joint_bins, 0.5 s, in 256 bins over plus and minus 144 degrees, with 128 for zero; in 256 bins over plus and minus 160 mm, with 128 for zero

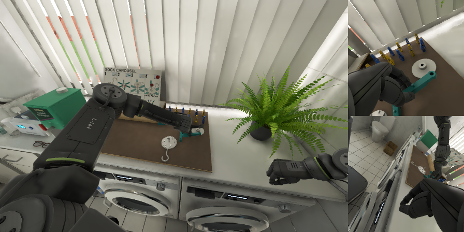R joints 94 67 -104 108 121 -59 -61, 443 -220 125, 0 0 -100, 0 100 0, 0, tips 12 35 104, 15 44 106, 6 37 57, -8 35 50, -18 33 46. L joints 99 34 -124 97 48 -53 118, 605 145 62, 11 -23 -97, -90 -44 1, 8, tips 13 -27 104, 19 -48 105, 5 -48 105, -8 -33 50, -18 -33 45. Torso joints 778. Base. Head 24 38. Camera 133 34 571, 72 32 -62, 41 -91 0

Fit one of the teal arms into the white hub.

128 128 128 128 128 128 128 0 128 128 128 128 128 128 128 128 128 128 128 128 128 128 128 128 137 127 119 169 146 62 0 128 128 128 128 128 128 128 128 128 128 127 127 128 128 128 127 128 128 128 128 128
